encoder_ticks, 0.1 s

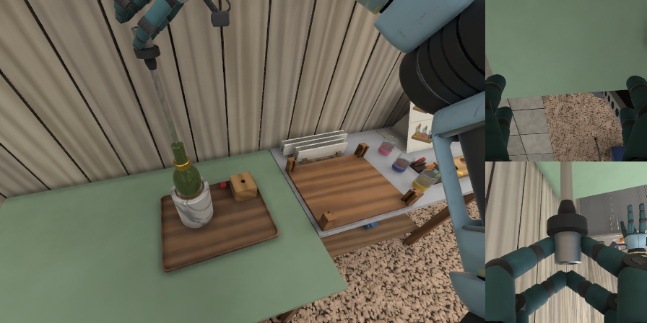R joints 126 14 -91 58 139 -69 -117, 526 86 553, 17 75 -64, -98 22 0, 17, tips 19 -15 130, 19 18 131, -19 5 126, -19 -5 126. L joints 26 116 -13 109 -63 96 -78, 347 452 339, 0 0 -100, 0 -100 0, 112, tips 19 66 131, 19 -66 131, -19 -66 131, -19 66 131. Torso joints 713. Base. Head -10 44. Camera 134 -13 617, 71 -13 -69, -18 -98 0
3477,2203,1018,2707,3629,1264,720,17,19,-15,130,19,18,131,-19,5,126,-19,-5,126,2345,3363,1903,3287,1329,3144,1157,112,19,66,131,19,-66,131,-19,-66,131,-19,66,131,713,0,0,2048,1929,2547

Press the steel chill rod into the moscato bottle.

3470,2213,1017,2728,3624,1276,723,2,19,14,113,19,-29,94,-19,-24,102,-19,24,102,2345,3364,1903,3287,1329,3144,1157,112,19,66,131,19,-66,131,-19,-66,131,-19,66,131,713,0,0,2048,1930,2547
